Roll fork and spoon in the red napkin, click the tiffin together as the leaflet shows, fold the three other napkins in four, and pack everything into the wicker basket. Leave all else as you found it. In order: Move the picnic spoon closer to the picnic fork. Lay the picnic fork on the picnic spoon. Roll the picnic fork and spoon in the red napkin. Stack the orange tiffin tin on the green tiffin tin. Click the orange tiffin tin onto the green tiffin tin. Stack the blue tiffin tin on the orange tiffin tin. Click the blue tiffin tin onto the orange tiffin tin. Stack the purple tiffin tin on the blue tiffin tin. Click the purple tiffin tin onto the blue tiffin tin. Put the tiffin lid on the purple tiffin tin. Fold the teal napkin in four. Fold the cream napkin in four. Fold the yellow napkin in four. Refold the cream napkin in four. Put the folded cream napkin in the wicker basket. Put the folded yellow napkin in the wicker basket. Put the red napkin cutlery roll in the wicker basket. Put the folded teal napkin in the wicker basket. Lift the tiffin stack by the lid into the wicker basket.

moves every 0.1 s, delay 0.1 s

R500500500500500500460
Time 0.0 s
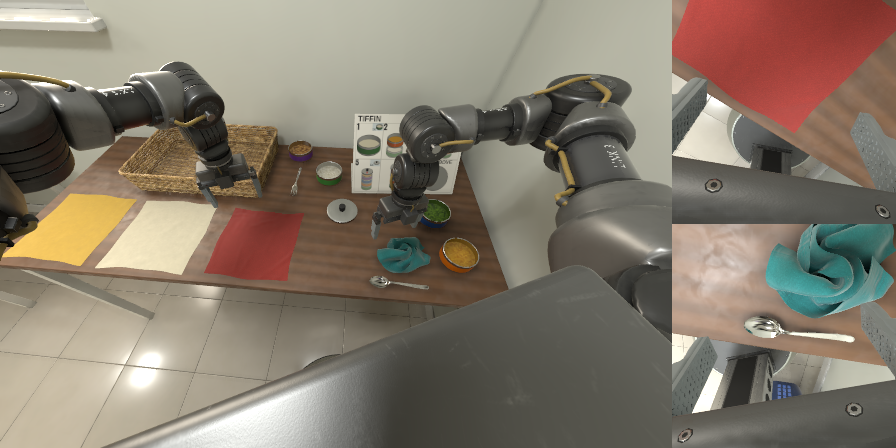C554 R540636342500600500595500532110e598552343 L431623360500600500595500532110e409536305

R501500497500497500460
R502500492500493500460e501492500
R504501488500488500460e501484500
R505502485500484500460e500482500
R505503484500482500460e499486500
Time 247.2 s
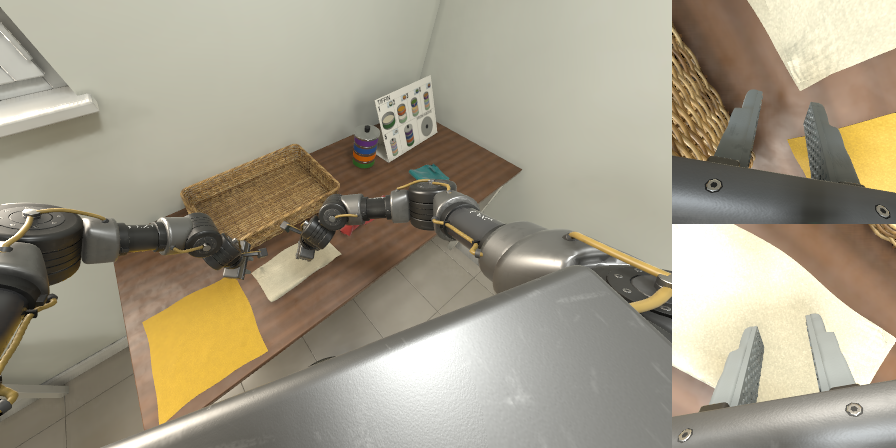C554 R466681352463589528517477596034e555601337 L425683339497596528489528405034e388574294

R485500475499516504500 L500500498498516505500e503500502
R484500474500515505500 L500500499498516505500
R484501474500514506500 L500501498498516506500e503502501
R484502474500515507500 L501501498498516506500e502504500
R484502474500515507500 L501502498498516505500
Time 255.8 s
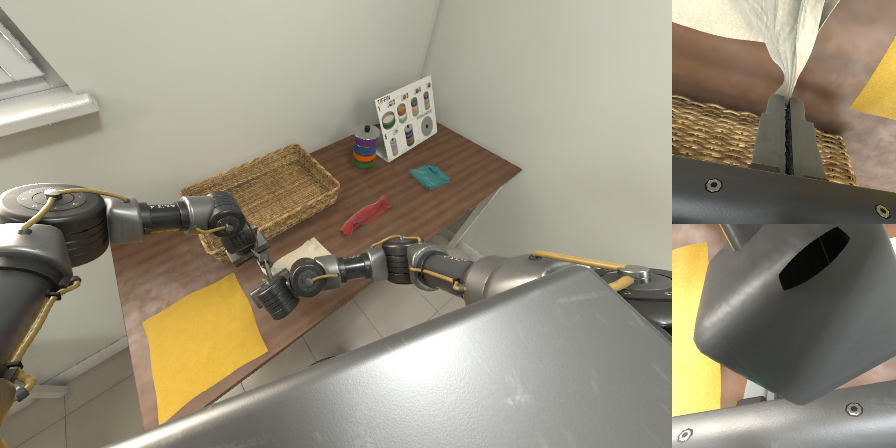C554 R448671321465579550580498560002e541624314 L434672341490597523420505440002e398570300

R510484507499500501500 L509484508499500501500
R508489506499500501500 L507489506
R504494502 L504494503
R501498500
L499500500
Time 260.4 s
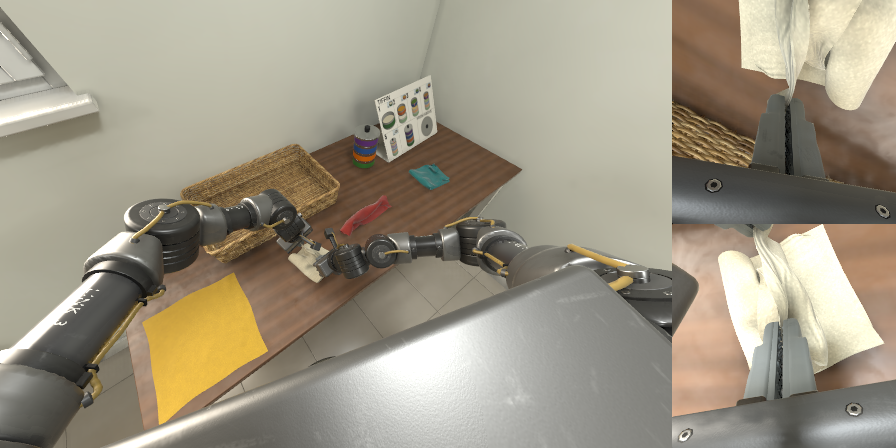C554 R484680343455578543574505567002e584616321 L467681360501595531430523432002e426582304

R483481484502500497500 L483480485497500504500
R483482484502500497500 L483482484498500504500
R483485483502500497500 L483484484498500503500
R481490481502500497500 L482489482497500503500
R480495481502500497500e471511491 L481492481497500504500
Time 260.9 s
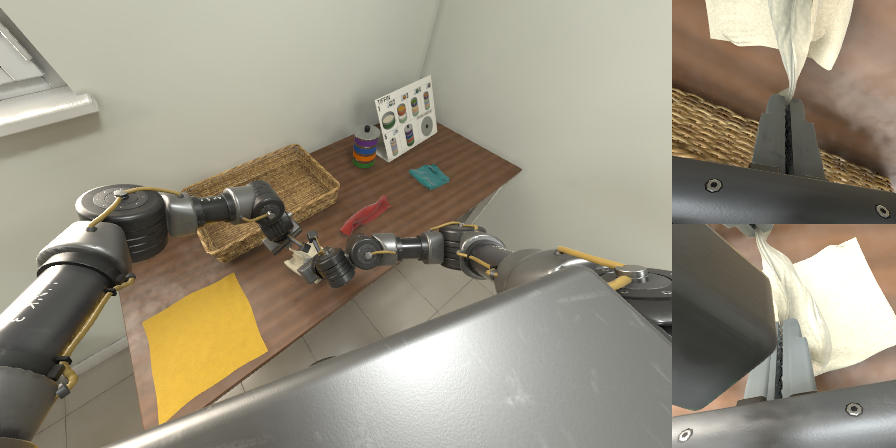C554 R474669333459579546574499568002e570623318 L457671351495596527429515431002e413574305

R479500481502500497500 L480498481497500503500
R480505481 L480503481498500503500
R483512483501500498500 L482509482498500503500
R488517488 L485514485498500503500
R493523493499500501500 L491521491
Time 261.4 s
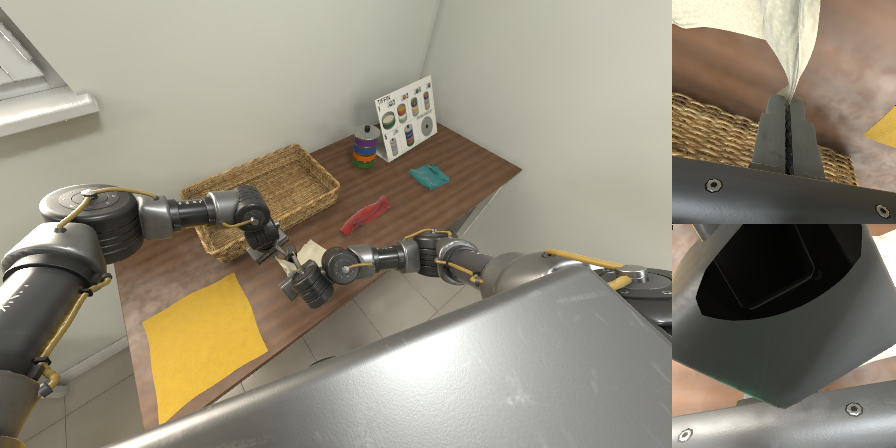C554 R465671325462579549574494567002e558623318 L447671342490597523428509431002e407574303

R499526499498500503500 L497525498
R507523506496499505500 L505523505501500499500
R514517512494499507500e516482518 L511519510502500498500
R519511516494500507500e523484515 L516514514502500497500
R520508517495500507500e526487510 L518510517502500497500
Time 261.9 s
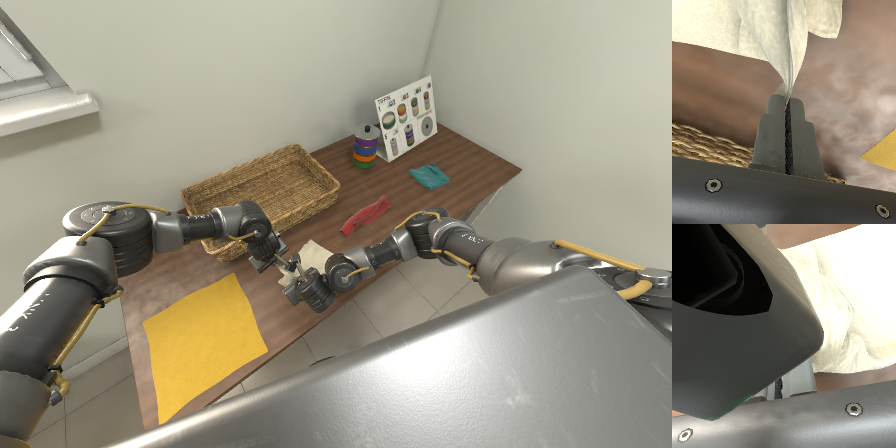C554 R467683326456578544574503568002e560612329 L448684342491597523429510431002e411583301

R519507517495500507500e528490506 L519508518502500497500
R520507518494500507500e529492504 L519508519503500497500
R520506518494500507500e530493502 L519506519503500497500
R520505517495500507500e528493501 L519505518503500497500
R517504514496500506500e522494500 L516503516
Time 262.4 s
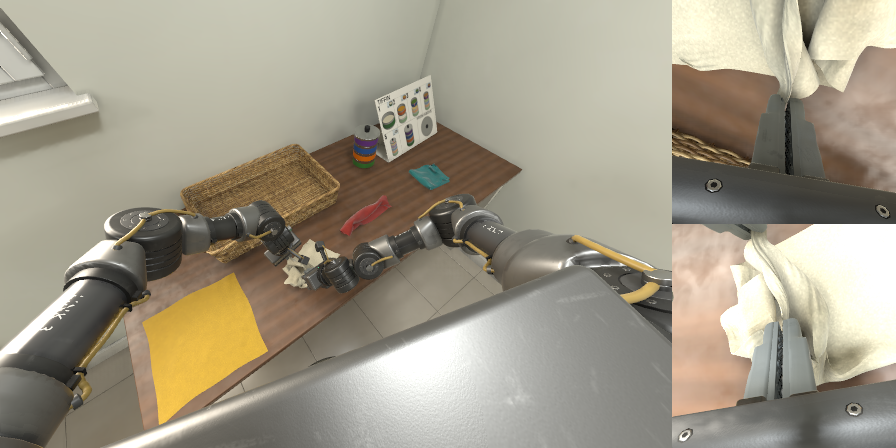C554 R476687335447576537573518566002e572608331 L458688351496596526429516431002e420586302

R512502510497500505500 L511502511502500499500
R506501505 L506500506
hold
R500500499
hold
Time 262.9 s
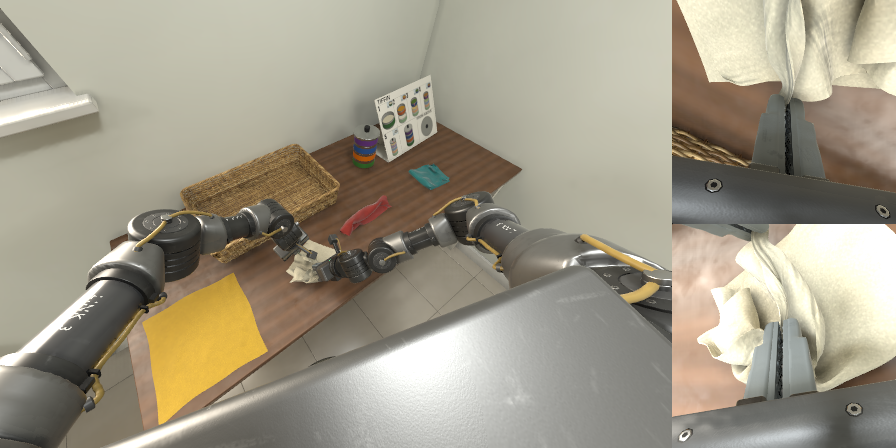C554 R481688340442574534571526565002e579607331 L463689356498596529429519432002e426588302

hold
hold
R501500500499500500536
R501499499
hold
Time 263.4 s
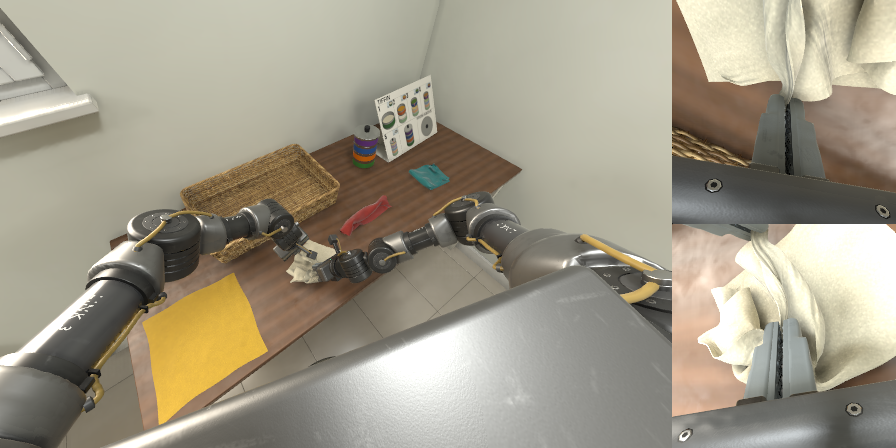C554 R481688340442574534571526565002e579607331 L463689356498596529429519432002e426588302

hold
R501497499
R505488497 L500499502499500499500
R509479495 L500497504
R509476495 L500496505499500499500
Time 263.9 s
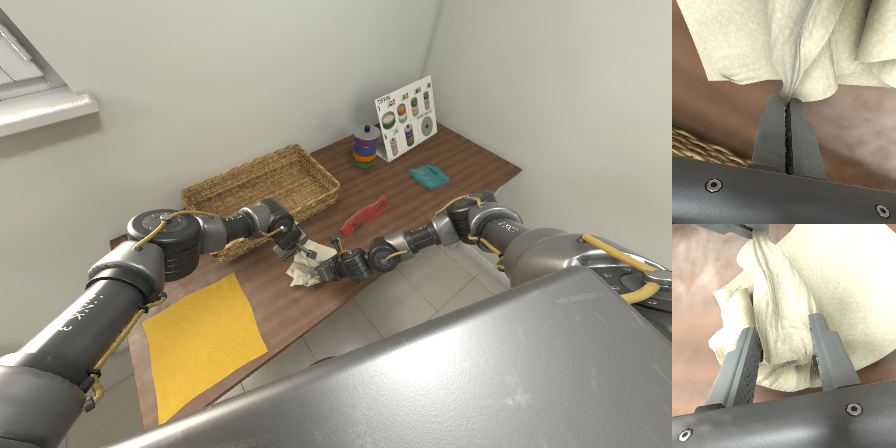C554 R482686339442574533571527565038e581606331 L463689357498596528430519432002e426588302

R507477496500500499500e508486507 L500496505500500499500
R500486495499500495500 L500496506500500498500
R492494494498500492500 L500497506
R483499491498501490500 L499497506499500499500
R479500490498501490500 L499497506499500499500
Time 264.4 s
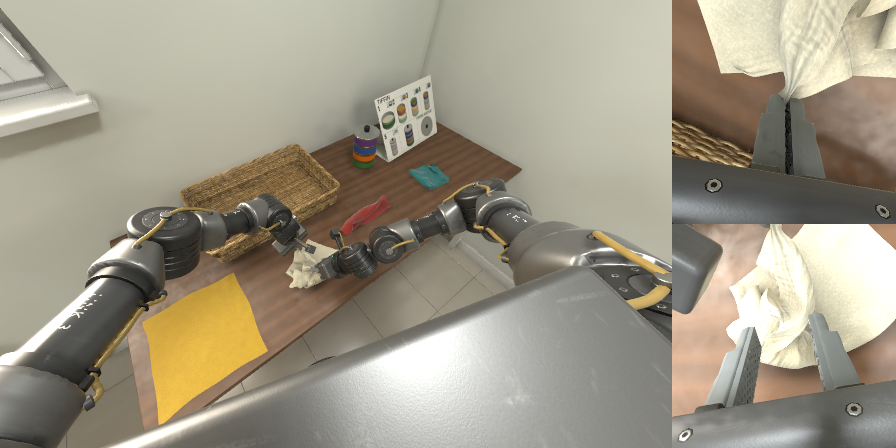C554 R483677336448579532573522565038e576600336 L462687360500596527430520431002e427586303

R478500489498501490500 L499497506500500498500
R478500489498501490500e450499505 L500497506
R479501491498502490500e449499501 L500497505500500498500
R480502493498502490500e450500497 L500497506
R481504494498502490500e452500494 L499498506500501499500
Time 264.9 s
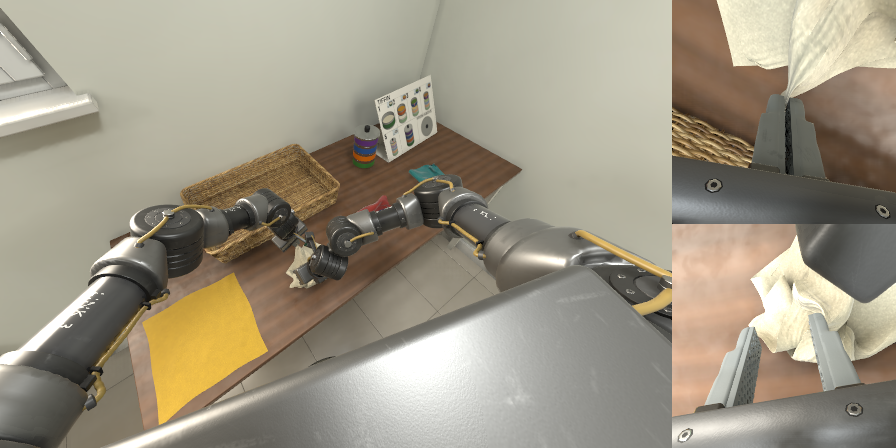C554 R472677331462587530577512562038e556600338 L463686363503596527430521431002e428586303

R480506494498502490500e452500492 L500498506500501498500
R481507495498502490500 L499497506500500498500
R482508495499502490500 L499498506
R489505497499501494500
hold
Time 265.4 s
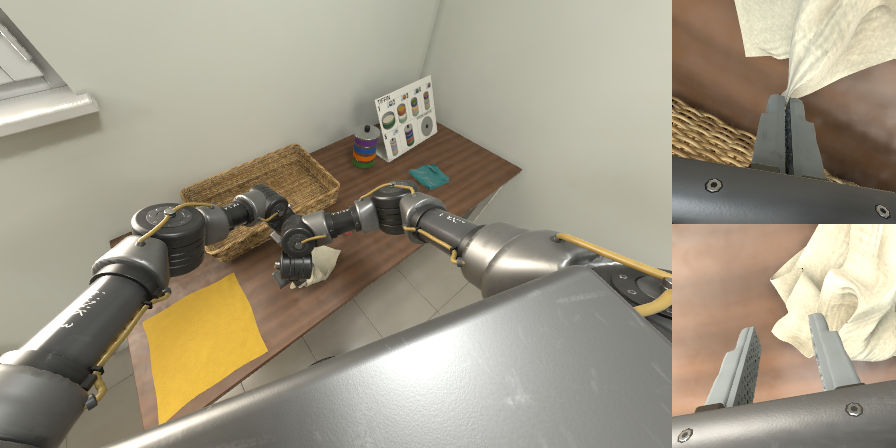C554 R462680328479594529581500559038e532600333 L462684366506596527431523432002e429585304

L501500500500500500500
hold
R500500500
hold
hold
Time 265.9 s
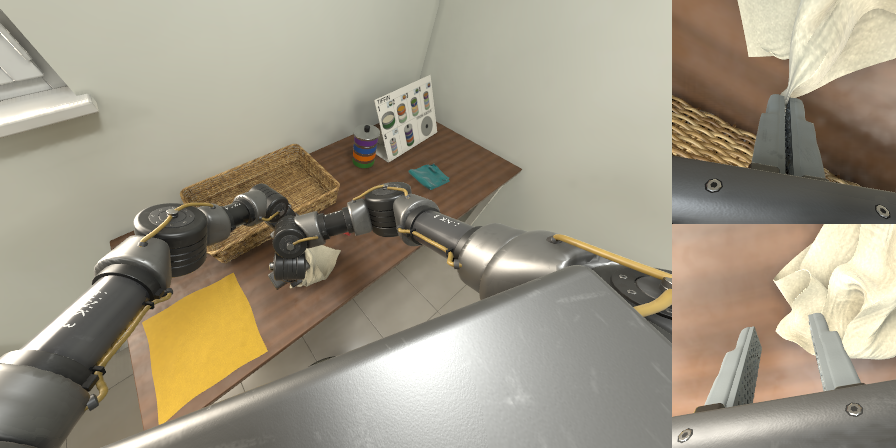C554 R461681328481594528581499559038e529600332 L462684367506596526431523432002e429585303

R499500500
hold
hold
hold
R500503496499500499500
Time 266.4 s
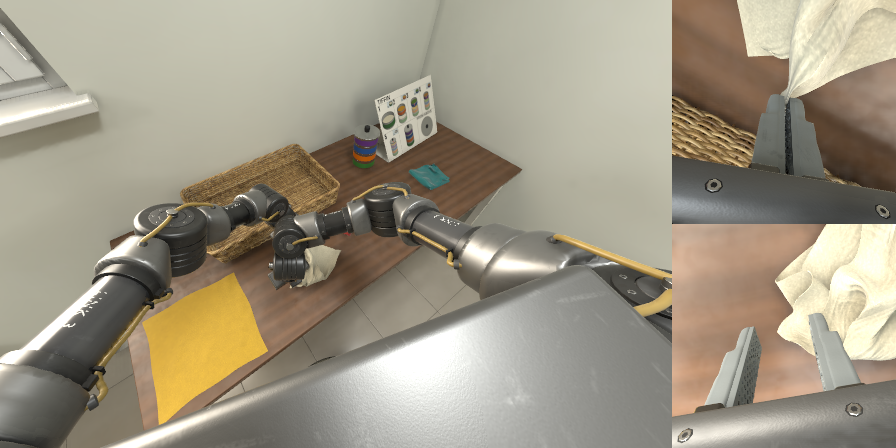C554 R461681328481594528581499559038e529600332 L462684367506596526431523432002e430585304

R500507493498500498500
R499512491497500498500
R499515490497500498500
R500517493497500497500
R501517496497500498500
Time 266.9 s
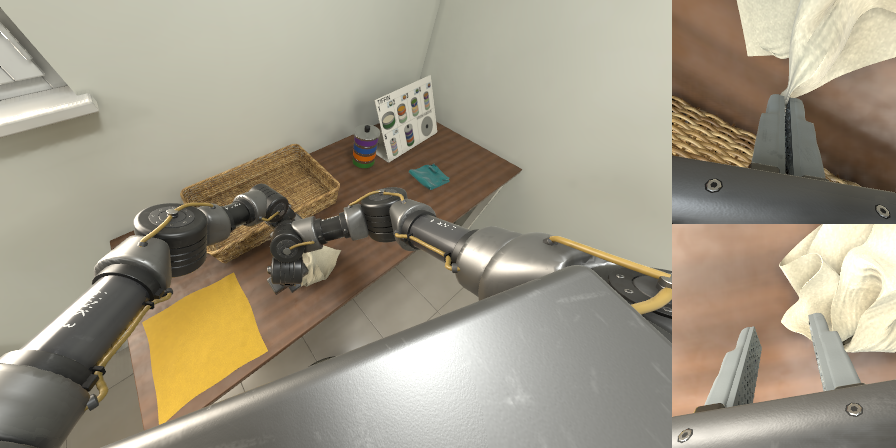C554 R461685325484596524581499559038e528602330 L462684367506596527431523432002e430585304

R500517498498500499500
R500517499
R500514499
R501510500
R500505500
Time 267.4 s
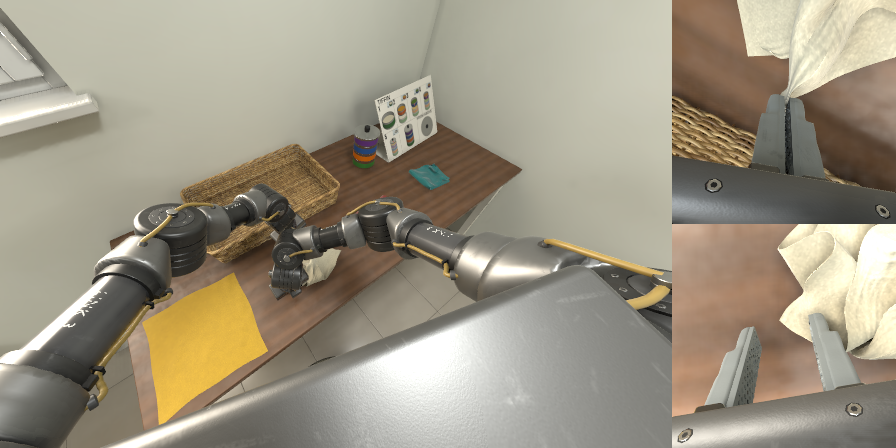C554 R461694323486597521580499559038e527606326 L462684367506596527431523432002e430585304

hold
hold
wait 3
R501500500
hold
hold
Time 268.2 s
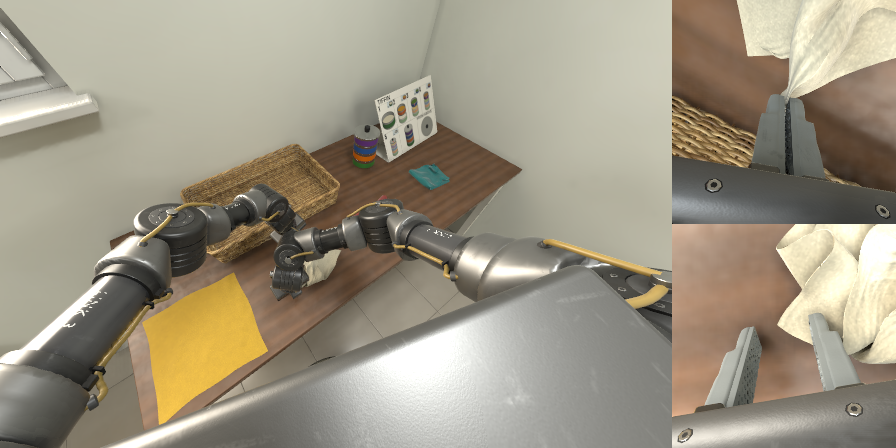C554 R461696323486597521580499559038e527607326 L462684367506596527431523432002e430585304

hold
R500500500
R500501500
R500502500
R500503500
R500503500
R500503500
L500500500
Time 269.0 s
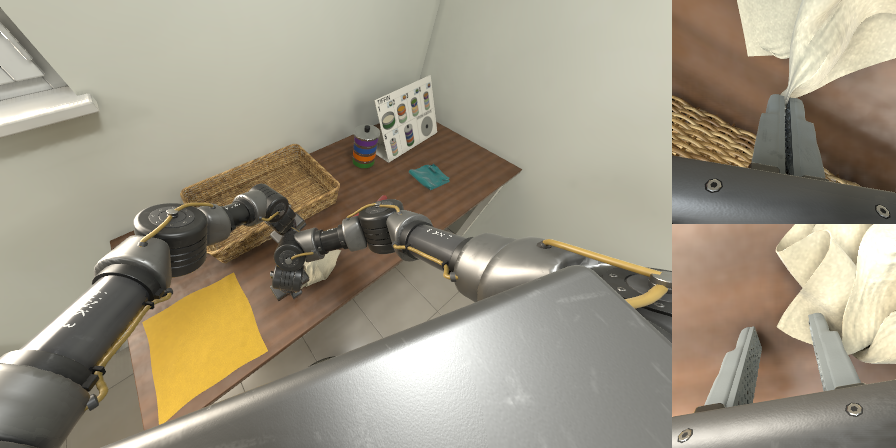C554 R461696324486597522581499559038e527607326 L462684367506596527431523432002e430585304

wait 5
R501503500500500500493
R502502501
R503502502
R504502503
R505502503
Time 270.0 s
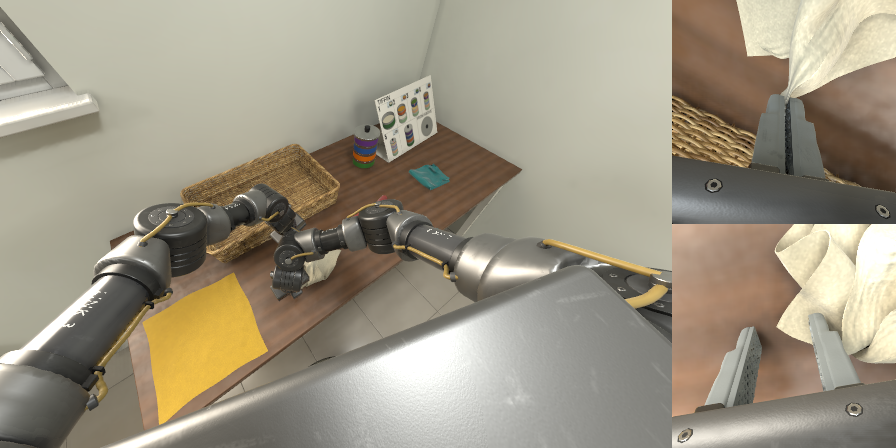C554 R461696324486597522581498559038e527607326 L462684367506596527431523432002e430585304

R505502503 L501500501
R504502502
R503502501499500501493
R504502502
R503503502500500500493
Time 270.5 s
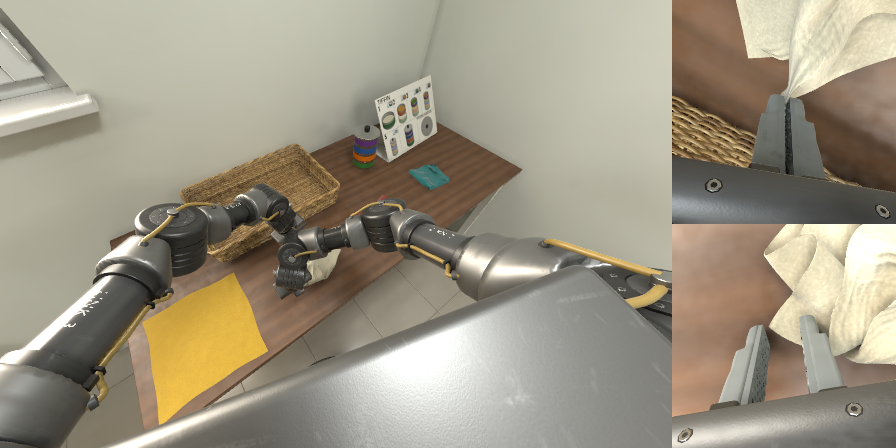C554 R463696325486597522581498559024e529607327 L462684367506596527431523432002e430585304

R503503503 L499500499
R503502502500500500493
R503502502
R501502501499500500497
R501503501
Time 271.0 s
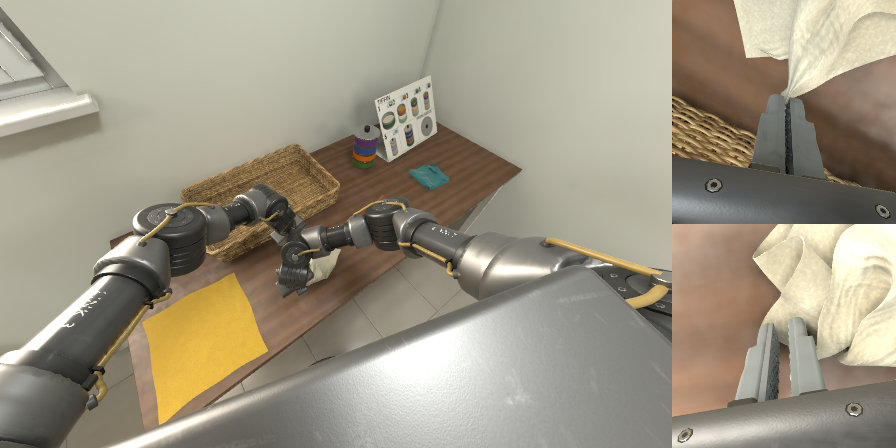C554 R464696326486597522581498559004e531607328 L462684366506596527431523432002e429585304

R500503500500500500497
hold
hold
hold
hold
R500496499
